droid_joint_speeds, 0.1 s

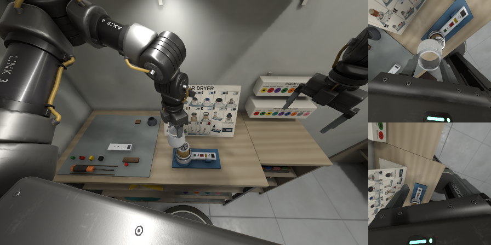R joints 141 35 -133 110 -68 34 -157, 485 -311 341, 0 0 -100, -73 -69 0, 110. L joints 118 17 -108 124 -68 17 150, 418 115 240, 0 0 -100, -72 -69 0, 54. Torso joints 747. Base. Camera 126 16 639, 64 14 -76, 21 -98 0

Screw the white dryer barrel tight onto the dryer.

[0.00, -0.01, 0.01, 0.00, 0.00, 0.00, 0.02, 0.00, -0.28, -0.24, -0.07, -0.07, 0.05, -0.31, 0.14, 0.61, 0.000, 0.000, 0.000, 0.00]
